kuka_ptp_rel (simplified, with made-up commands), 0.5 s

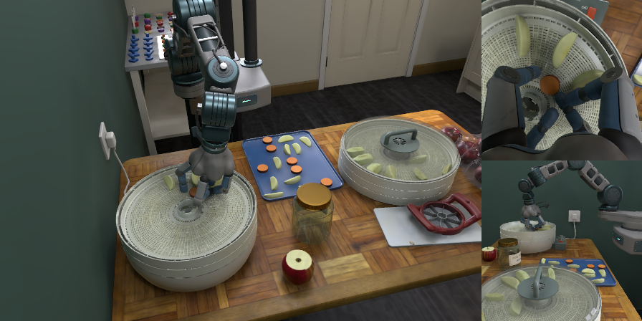R joints 36 -45 42 82 21 62 -72, 626 -98 125, -9 -19 -98, 43 88 -21, 40, tips 0 -63 158, 21 0 125, 0 -4 147, -21 0 125. Torso joints 585. Base. Camera 1352 -114 772, -79 12 -60, 18 98 -5

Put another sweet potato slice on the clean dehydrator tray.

PTP_REL {A1 -0.15, A2 -1.67, A3 -4.81, A4 2.63, A5 1.17, A6 2.49, A7 1.11}
GRIP(40.1)
